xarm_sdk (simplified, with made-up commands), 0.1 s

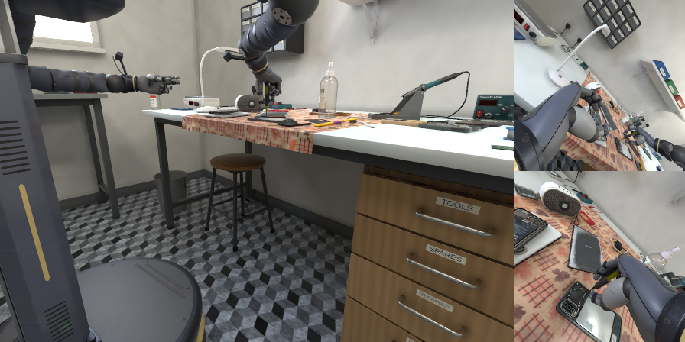R 583 -146 816, 17 4 -98, 98 8 17, 23, tips 16 28 124, 23 66 125, 6 66 126, -10 40 66, -22 39 59. L 470 231 905, 29 -96 0, -96 -29 0, 35, tips 15 -22 124, 24 -72 125, 6 -72 125, -10 -40 66, -22 -39 59. Base. Camera -222 -693 856, 77 56 -29, 59 -81 0
right.set_servo_cartesian([583.4, -146.4, 816.1, 170.1, -1.6, 94.9])
right.set_gripper_position(201)
right.move_thumb(15.6, 28.1, 124.0)
right.move_index(23.3, 66.2, 125.4)
right.move_middle(6.3, 65.5, 125.5)
right.move_ring(-10.1, 40.1, 66.1)
right.move_little(-21.7, 38.7, 59.3)
left.set_servo_cartesian([469.7, 230.5, 905.1, -69.7, -89.7, 176.8])
left.set_gripper_position(309)
left.move_thumb(15.4, -22.1, 124.1)
left.move_index(23.6, -72.0, 125.2)
left.move_middle(6.0, -71.9, 125.3)
left.move_ring(-9.7, -39.9, 65.7)
left.move_little(-21.6, -38.5, 59.3)
base.move(0.0, 0.0, 0.0)

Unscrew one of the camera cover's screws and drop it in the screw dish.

right.set_servo_cartesian([582.9, -146.4, 806.1, 170.7, -1.3, 73.9])
right.set_gripper_position(204)
right.move_thumb(15.6, 28.2, 124.0)
right.move_index(23.8, 66.7, 125.4)
right.move_middle(6.3, 65.3, 125.6)
right.move_ring(-10.2, 40.1, 66.0)
right.move_little(-21.4, 38.7, 59.3)
left.set_servo_cartesian([471.2, 230.4, 904.3, -65.8, -89.8, 172.9])
left.set_gripper_position(306)
left.move_thumb(15.6, -22.1, 124.4)
left.move_index(23.6, -71.5, 125.2)
left.move_middle(6.0, -72.0, 125.3)
left.move_ring(-9.8, -39.9, 65.7)
left.move_little(-21.4, -39.0, 58.7)
